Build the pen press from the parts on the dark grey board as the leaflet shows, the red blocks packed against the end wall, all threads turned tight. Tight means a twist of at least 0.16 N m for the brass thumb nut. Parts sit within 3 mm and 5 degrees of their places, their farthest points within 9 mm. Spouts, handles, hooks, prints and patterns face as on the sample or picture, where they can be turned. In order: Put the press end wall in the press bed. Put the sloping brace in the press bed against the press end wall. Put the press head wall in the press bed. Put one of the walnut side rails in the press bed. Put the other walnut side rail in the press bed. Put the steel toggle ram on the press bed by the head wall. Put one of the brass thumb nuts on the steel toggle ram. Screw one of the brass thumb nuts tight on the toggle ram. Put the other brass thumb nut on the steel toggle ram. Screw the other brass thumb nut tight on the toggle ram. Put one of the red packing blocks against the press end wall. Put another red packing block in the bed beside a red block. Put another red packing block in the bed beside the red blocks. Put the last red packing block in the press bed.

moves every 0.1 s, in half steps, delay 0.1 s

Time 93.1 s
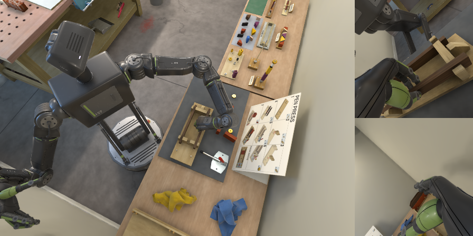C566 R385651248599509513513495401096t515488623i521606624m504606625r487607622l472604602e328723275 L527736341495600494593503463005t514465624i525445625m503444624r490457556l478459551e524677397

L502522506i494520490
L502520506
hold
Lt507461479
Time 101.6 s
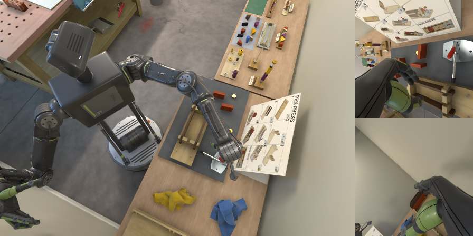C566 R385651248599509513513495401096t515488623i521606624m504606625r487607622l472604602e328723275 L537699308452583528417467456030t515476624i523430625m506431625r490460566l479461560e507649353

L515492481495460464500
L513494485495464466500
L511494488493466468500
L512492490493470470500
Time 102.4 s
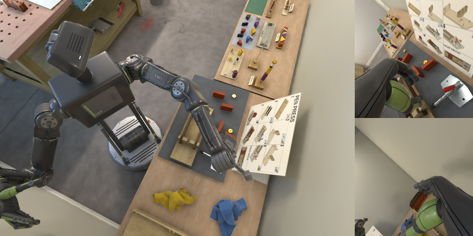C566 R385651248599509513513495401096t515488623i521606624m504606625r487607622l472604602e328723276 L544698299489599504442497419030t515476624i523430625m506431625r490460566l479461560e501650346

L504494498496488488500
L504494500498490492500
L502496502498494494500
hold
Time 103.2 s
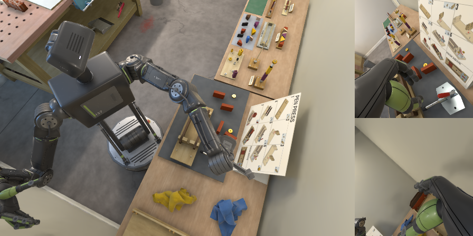C566 R385651248599509513513495401096t515488623i521606624m504606625r487607622l472604602e328723276 L546697298500600500451500413030t515476624i523430625m506431625r490460566l479461560e500650344

L500514502t500501500i500499500m500498500
L500544504
L500574504
L502594504t500501500
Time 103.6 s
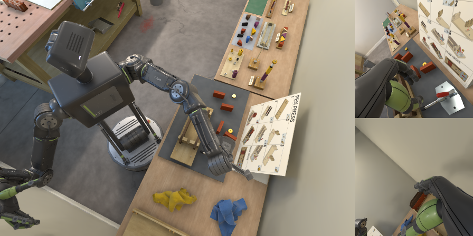C566 R385651248599509513513495401096t515488623i521606624m504606625r487607622l472604602e328723276 L545701298500600500451500413032t515476624i523430625m506429625r490460566l479461560e501652345

L500604502
L500602502
L498590504
L498570504e498532494
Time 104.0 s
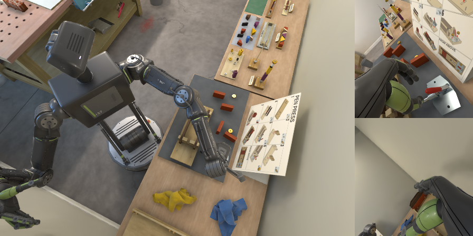C566 R385651248599509513513495401096t515488623i521606624m504606625r487607622l472604602e328723276 L546723298500600501452500413033t515477624i523430625m506429625r490460566l479461560e504662345

L500544502
L500516502
hold
hold
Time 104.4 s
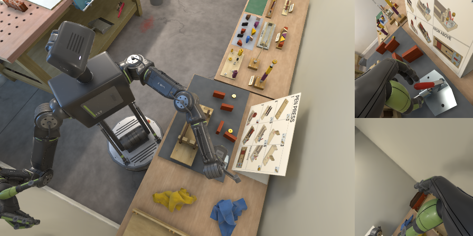C566 R385651248599509513513495401096t515488623i521606624m504606625r487607622l472604602e328723275 L546734298500600501452500413033t515477624i523430625m506429625r490460566l479461560e504667343

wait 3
L500498504
hold
hold
L500498504
hold
L500502504
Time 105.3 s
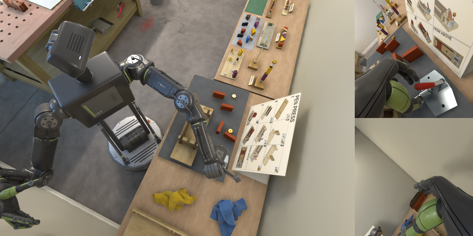C566 R385651248599509513513495401096t515488623i521606624m504606625r487607622l472604602e328723275 L546734298500600500452500412033t515477624i523430625m506429625r490460566l479461560e504667344

L500520502
L500540502
L502548502498498500500
L502548502
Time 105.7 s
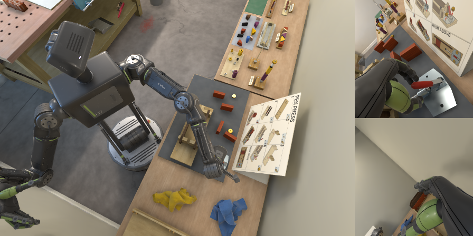C566 R385651248599509513513495401096t515488623i521606624m504606625r487607622l472604602e328723275 L546738298500600500452500412033t515477624i523430625m506429625r490460566l479461560e504670343

L500540502
L500530502
L500514502
hold
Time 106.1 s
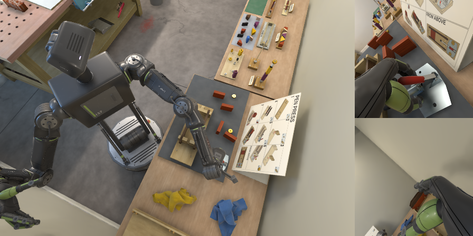C566 R385651248599509513513495401096t515488623i521606624m504606625r487607622l472604602e328723275 L546747298500600500453500412033t515477624i523430625m506429625r490460566l479461560e503676342

hold
L500500504
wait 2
Lt500496500i500505500m500505500
hold
Lt500496500i500505500m500505500
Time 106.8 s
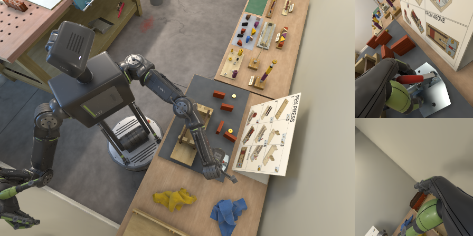C566 R385651248599509513513495401096t515488623i521606624m504606625r487607622l472604602e328723275 L546748298500600500453500412033t515477624i523430625m506429625r490460566l479461560e503677342

Lt500496500i500505500m500505500
Lt500496500i500505500m500505500
Lt500496500i500505500m500505500
Lt500496500i500505500m500505500
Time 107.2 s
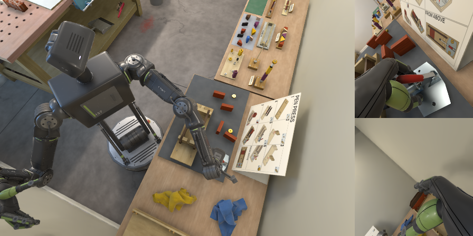C566 R385651248599509513513495401096t515488623i521606624m504606625r487607622l472604602e328723275 L546748298500600499452500412020t515472624i523438625m506437625r490460566l479461560e503677342

Lt500496500i500501500m500505500
Lt500496500m500500499
Lt500496500m500499500
Lt500499500i500501500m500501500
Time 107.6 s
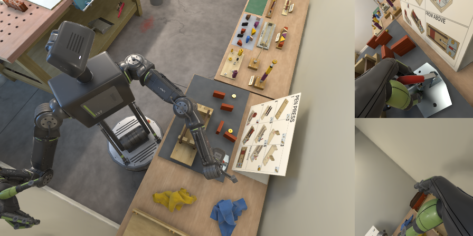C566 R385651248599509513513495401096t515488623i521606624m504606625r487607622l472604602e328723275 L546748298500600500453500412013t515469624i523440626m506441626r490460566l479461560e503677342

Lt500493498i500505499m500507498r500500499l500500499
Lt501486495i499510497m500511496r500500497l500500497
Lt502480493i498511496m499512495l501500497
Lm499510495r500500497
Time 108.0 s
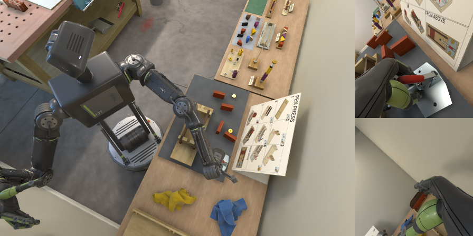C566 R385651248599509513513495401096t515488623i521606624m504606625r487607622l472604602e328723275 L546748298500600500453500412009t516467624i524442625m507442625r490460564l479461558e503677342

Lt501479492i498510496m499511495r500500497l501499498
Lr500500497l500500498
Lr500500497l500500498
Lt501480493r500500497l500500498
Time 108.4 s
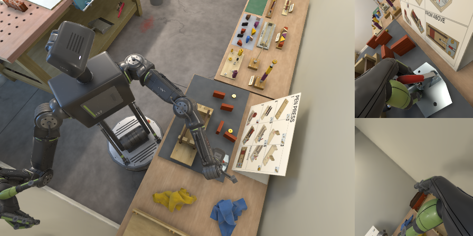C566 R385651248599509513513495401096t515488623i521606624m504606625r487607622l472604602e328723275 L546748298500600500452500412008t516466624i523442625m506443625r490460561l479460555e503677342

Ll501501500
hold
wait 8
L500470504
L500442504
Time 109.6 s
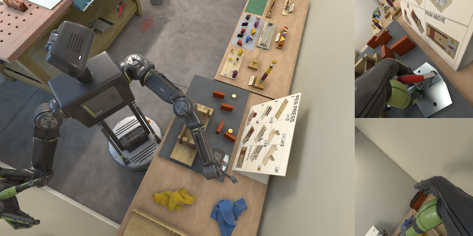C566 R385651248599509513513495401096t515488623i521606624m504606625r487607622l472604602e328723275 L546748298500600500453500412008t516466624i523442625m506443625r490460559l479461554e503677342

L494418504500508500500e513436523
L482412507500518500500
L474432511500526500500
L470460511498534500500
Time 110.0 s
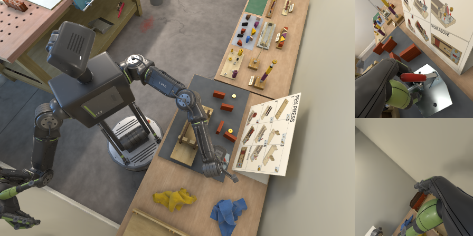C566 R385651248599509513513495401096t515488623i521606624m504606625r487607622l472604602e328723275 L544734299500600500447500415009t516466624i523442625m506443625r490460559l479461554e506665347

L468478511500538500500
L469484513500538500500
L467490513500538500500e511468534
L465494513500536502500e509474532
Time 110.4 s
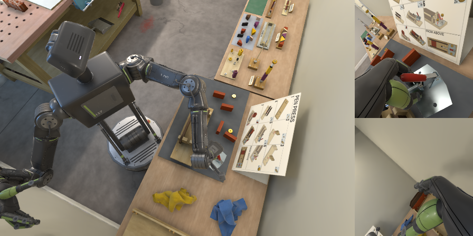C566 R385651248599509513513495401096t515488623i521606624m504606625r487607622l472604602e328723275 L538728301500600500426500433009t516466624i523442625m506443625r490460559l479461554e511656356

L462494512500536502500e515494533
L464494511500538500500e519504535
L467494513500538500500e515496533
L465496513498538500500e509488530
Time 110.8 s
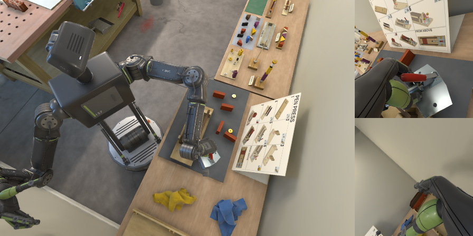C566 R385651248599509513513495401096t515488623i521606624m504606625r487607622l472604602e328723275 L531728303500600500412499453009t516466624i523442625m506443625r490460559l479461554e514653363

L465496513498538500500e507488528
L463494514500538502500e507490528
L465494513500536502500e507492526
L466496511500536500500e505492524
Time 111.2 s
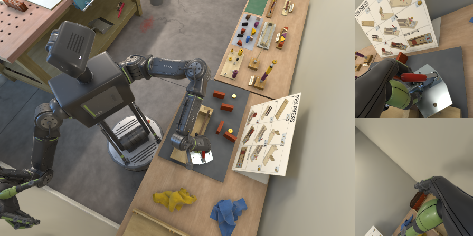C566 R385651248599509513513495401096t515488623i521606624m504606625r487607622l472604602e328723275 L522727305500600500401499484009t516466624i523442625m506443625r490460559l479461554e516650370

L464496511500538500500e505494526
L465496513500538500500
L465496513498538502500e513516533
L463498514498536502500e513518531
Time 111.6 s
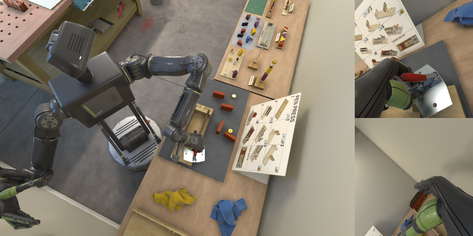C566 R385651248599509513513495401096t515488623i521606624m504606625r487607622l472604602e328723275 L514727308500600500401500512009t516466624i523442625m506443625r490460559l479461554e517649376

L457506516500534500500e509514520
L453516516500530500500e504510508
L466528511
L486532505500504500500
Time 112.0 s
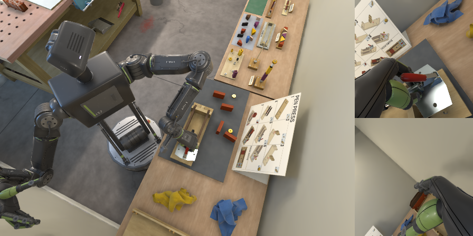C566 R385651248599509513513495401096t515488623i521606624m504606625r487607622l472604602e328723276 L505730311500600500407500537009t516466624i523442625m506443625r490460559l479461554e519653380

L498520502
hold
L500494504498500502500
hold
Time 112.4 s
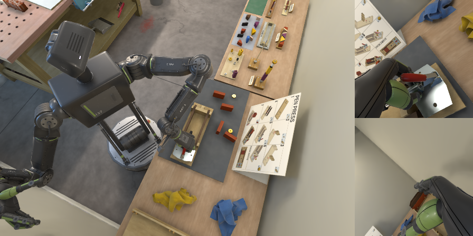C566 R385651248599509513513495401096t515488623i521606624m504606625r487607622l472604602e328723276 L504735311500600500408500539009t516466624i523442625m506443625r490460559l479461554e520655379

hold
hold
L500496500
L500498500496502500500
L500502502488504500500
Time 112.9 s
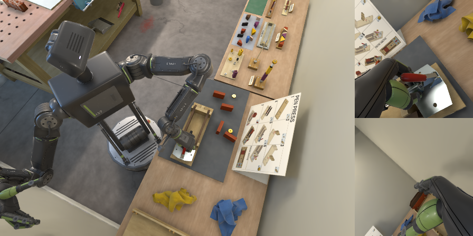C566 R385651248599509513513495401096t515488623i521606624m504606625r487607622l472604602e328723276 L504735311499600500408499539009t516466624i523442625m506443625r490460559l479461554e520655379

L500506504484504501500
L500506506482504501500
L498502504486504501500
hold
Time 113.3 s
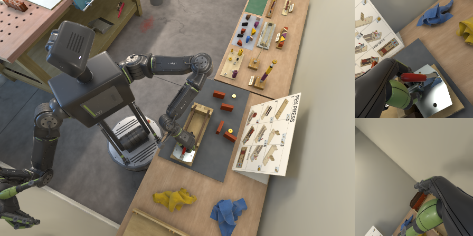C566 R385651248599509513513495401096t515488623i521606624m504606625r487607622l472604602e328723276 L504736311499599490409503541009t515466624i523442625m506443625r490460559l479461554e521658384

L500496502498500500500
hold
hold
hold
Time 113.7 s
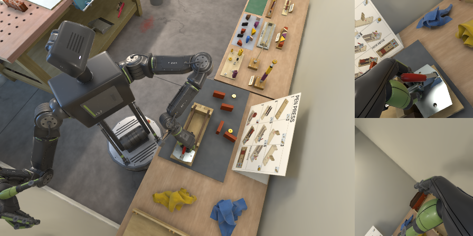C566 R385651248599509513513495401096t515488623i521606624m504606625r487607622l472604602e328723276 L504737311498599487409504542009t515466624i523442625m506443625r490460559l479461554e522659385

L500496504500498502500
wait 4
L498496502
L498498502500502500500
L498502502
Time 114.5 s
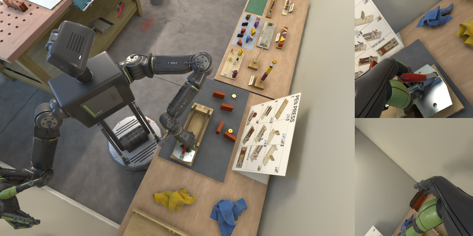C566 R385651248599509513513495401096t515488623i521606624m504606625r487607622l472604602e328723276 L504737311498599487409503541009t515466624i523442625m506443625r490460559l479461554e522659385

L500504502
L500504502
L500502502
L500500502
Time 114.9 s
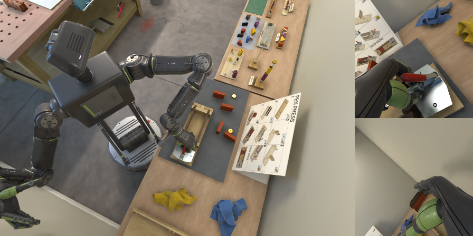C566 R385651248599509513513495401096t515488623i521606624m504606625r487607622l472604602e328723276 L504738311497599488409503542009t515466624i523442625m506443625r490460559l479461554e522660385

hold
hold
hold
L498502502
L498508502
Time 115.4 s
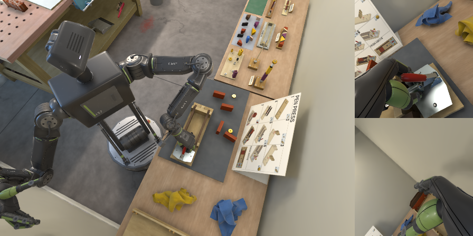C566 R385651248599509513513495401096t515488623i521606624m504606625r487607622l472604602e328723276 L504739311498599488409503542009t515466624i523442625m506443625r490460559l479461554e522660385

L498510502
L500510502
L500508502e502516502
L498504502e502522504
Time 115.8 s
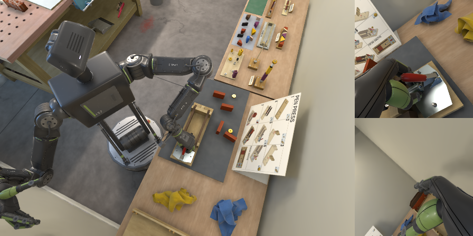C566 R385651248599509513513495401096t515488623i521606624m504606625r487607622l472604602e328723276 L504742311498599488409503542009t515466624i523442625m506443625r490460559l479461554e522662384

Lm500508497l500501500e502512504
hold
hold
Lm499508496
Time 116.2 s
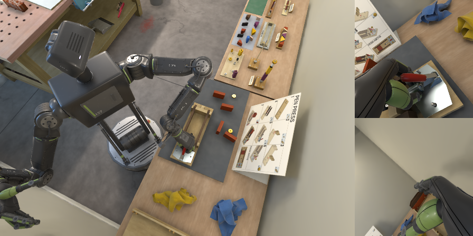C566 R385651248599509513513495401096t515488623i521606624m504606625r487607622l472604602e328723275 L504742311498599488409503542009t515466624i523442625m507443625r490460559l479462554e523664384

L500500502498500500500t501484495i499507497m499506497
Lt500495499i500503499m500502499
L498496502500500500500t500501500i500499500m500499500
Lt500503500i500497500m500497500
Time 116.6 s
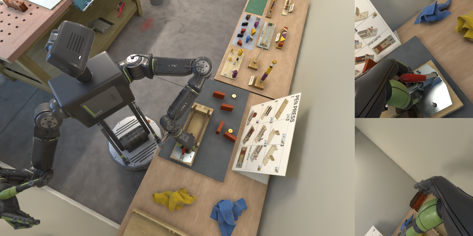C566 R385651248599509513513495401096t515488623i521606624m504606625r487607622l472604602e328723276 L504743311498599488409504542010t515468625i524442625m507442625r490460558l479462554e523665384

Lt500505500i500495500m500495500
Lt500512500i500487500m500486500r500500503l500499502
L498496504t500508500i500489500m500488500r500500505l500499503
L500490504i500493500m500493500r500501505l500500502
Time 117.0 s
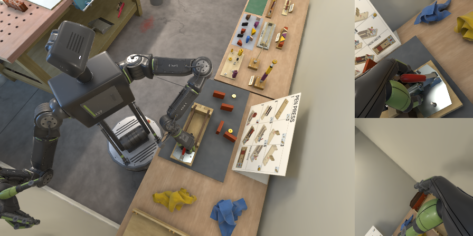C566 R385651248599509513513495401096t515488623i521606624m504606625r487607622l472604602e328723276 L503742311498599488409503542029t515476625i524432625m507432626r490460560l479462555e523664384

L500482504r499500505l500500502
L500466504r499500504
L500448506r500499502
L500434508l501499501
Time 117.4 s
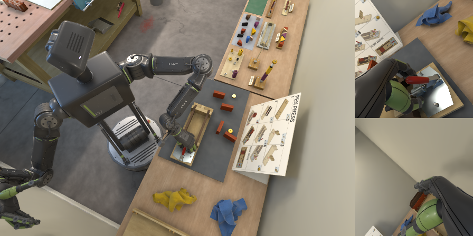C566 R385651248599509513513495401096t515488623i521606624m504606625r487607622l472604602e328723276 L504737311498599488409504542035t515478625i524429625m507428626r490461566l478462558e523663386

L500432508e495462524
L500454506l500500501e497474516
Ll500500501e498494504
hold
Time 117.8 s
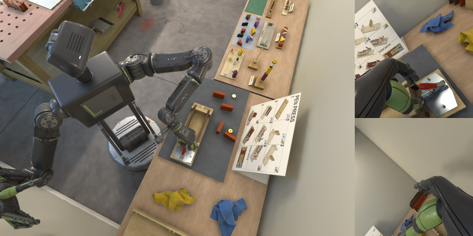C566 R385651248599509513513495401096t515488623i521606624m504606625r487607622l472604602e328723275 L504726313498599488409504542035t515478625i524428625m507428626r490460566l479461559e522656390

hold
hold
L500498502
Lt500511500i500488500m500488500
Lt500523500i500476500m500476500
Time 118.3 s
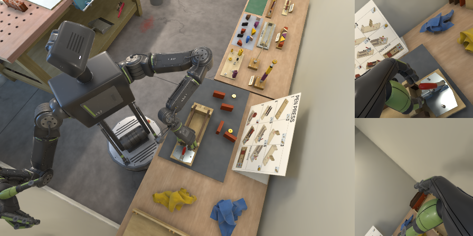C566 R385651248599509513513495401096t515488623i521606624m504606625r487607622l472604602e328723275 L504726313498599488409503542035t515478625i524428625m507428626r490460566l479461559e522657390

Lt500532498i500469499m499468499
hold
hold
Lm500497500
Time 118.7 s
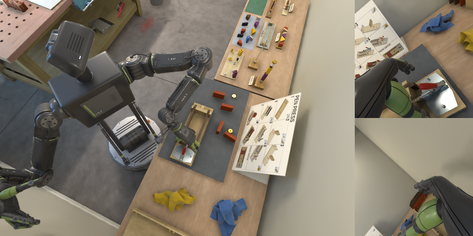C566 R385651248599509513513495401096t515488623i521606624m504606625r487607622l472604602e328723275 L504726313498599488409503542096t515510623i524395624m506395625r490460566l479461559e522657390

Li500499500
hold
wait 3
L525492513t500483502i500511501m500511500
L553488526t500482502i500512501m500512500
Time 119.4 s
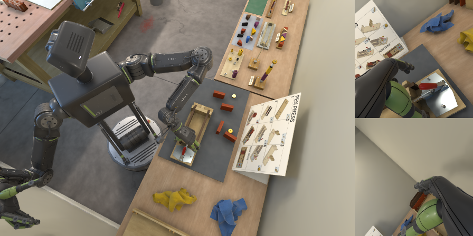C566 R385651248599509513513495401096t515488623i521606624m504606625r487607622l472604602e328723275 L504726313498599488409503542096t515512623i524394624m506394625r490460566l479461559e522657390

L574492537498498502500t500485501i500513500m500512500
L586496543t500489500i500511500m500512500e495516584
L590498542500498502500t500488500i500512500m500512500
L590500542500498502500t500487500i500512500m500512500
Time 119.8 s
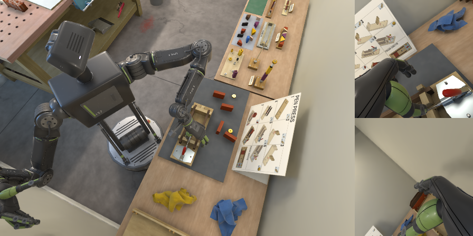C566 R385651248599509513513495401096t515488623i521606624m504606625r487607622l472604602e328723275 L518725319497599488409503542068t515493625i524411625m506409625r490460566l479461559e522660406

L590502542t500489500i500512500m500512500
L590502542498496500500t500497500i500507500
L590504542498496502500t500496499m500503499r500500499
L588506540t500498500i500504500m500504500
